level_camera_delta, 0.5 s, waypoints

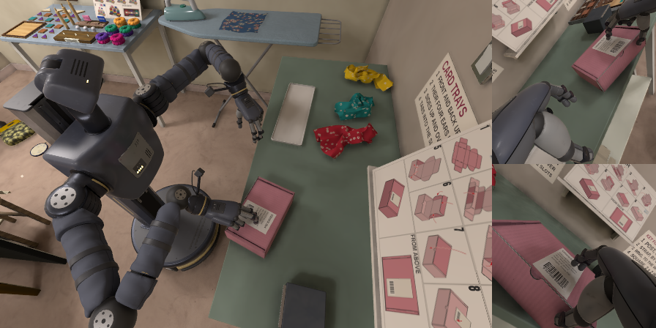R -53 726 271, 41 91 -8, 89 -42 -17, 81, tips 15 -2 124, 24 94 126, 6 95 125, -10 40 66, -21 39 60. L -28 639 576, -3 100 -8, -65 4 76, 79, tips 15 0 125, 23 -94 126, 6 -94 125, -10 -40 66, -21 -39 60. Base. Camera 1605, -5 83 56, 100 6 0

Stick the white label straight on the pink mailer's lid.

R539500483500500500499t500501501i500500500m500500500r500500500l500500500 L500500500t500500500i500500500m500500500r500500500l500500500 B500500500
